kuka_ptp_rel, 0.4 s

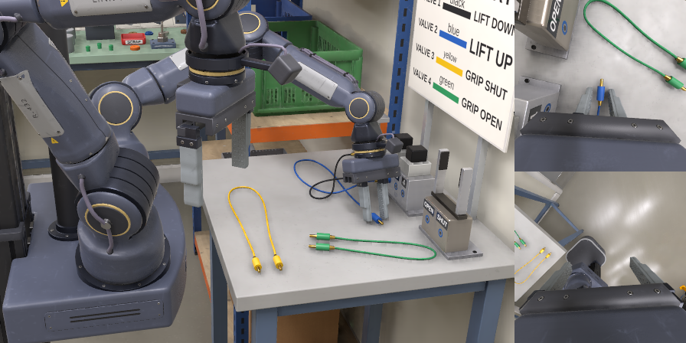R joints 18 -26 -10 97 -22 98 4, 182 -431 330, 0 0 -100, -60 -80 0, 110. L joints 7 65 39 72 -45 55 -41, 581 -6 15, 5 -34 -94, -99 -15 0, 29. Torso joints 537. Base. Camera 66 -1150 663, 20 89 -41, 98 -22 1

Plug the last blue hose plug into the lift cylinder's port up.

L: PTP_REL {A1 -0.04, A2 0.03, A3 0.00, A4 -0.06, A5 0.04, A6 0.10, A7 -0.01}
L: GRIP(0.0)
